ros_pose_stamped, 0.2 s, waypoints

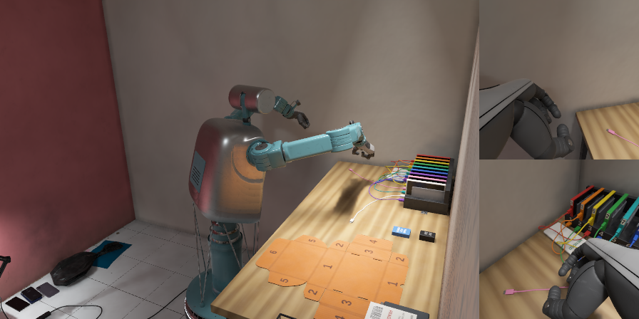R 703 -97 131, 7 65 -76, 85 -44 -30, 11, tips 18 28 106, 17 66 108, 7 43 74. L 536 126 249, 47 -39 -79, -64 -76 -1, 6, tips 18 -32 107, 18 -62 108, 6 -43 74. Base. Camera -481 -1618 804, 32 89 -34, 93 -35 -5
right_pose: {position: {x: 0.7028, y: -0.0967, z: 0.1308}, orientation: {x: -0.825, y: -0.445, z: -0.200, w: 0.287}}
right_gripper: {position: 0.0111}
right_thumb: {thumb_x: 0.0176, thumb_y: 0.0284, thumb_z: 0.1063}
right_index: {index_x: 0.0173, index_y: 0.0657, index_z: 0.1082}
right_middle: {middle_x: 0.0066, middle_y: 0.0433, middle_z: 0.0737}
left_pose: {position: {x: 0.5356, y: 0.1258, z: 0.2488}, orientation: {x: 0.888, y: -0.325, z: 0.307, w: 0.110}}
left_gripper: {position: 0.0058}
left_thumb: {thumb_x: 0.0180, thumb_y: -0.0320, thumb_z: 0.1065}
left_index: {index_x: 0.0181, index_y: -0.0621, index_z: 0.1083}
left_middle: {middle_x: 0.0063, middle_y: -0.0435, middle_z: 0.0740}
base: {forward: 0.0000, left: 0.0000, turn_left: 0.000}

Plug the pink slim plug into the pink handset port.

right_pose: {position: {x: 0.7162, y: -0.0672, z: 0.1083}, orientation: {x: -0.767, y: -0.548, z: -0.213, w: 0.258}}
right_gripper: {position: 0.0113}
right_thumb: {thumb_x: 0.0174, thumb_y: 0.0280, thumb_z: 0.1066}
right_index: {index_x: 0.0172, index_y: 0.0658, index_z: 0.1081}
right_middle: {middle_x: 0.0066, middle_y: 0.0433, middle_z: 0.0738}
left_pose: {position: {x: 0.5355, y: 0.1258, z: 0.2487}, orientation: {x: 0.888, y: -0.325, z: 0.307, w: 0.110}}
left_gripper: {position: 0.0055}
left_thumb: {thumb_x: 0.0179, thumb_y: -0.0323, thumb_z: 0.1064}
left_index: {index_x: 0.0181, index_y: -0.0618, index_z: 0.1081}
left_middle: {middle_x: 0.0062, middle_y: -0.0437, middle_z: 0.0747}
base: {forward: 0.0001, left: -0.0001, turn_left: 0.000}
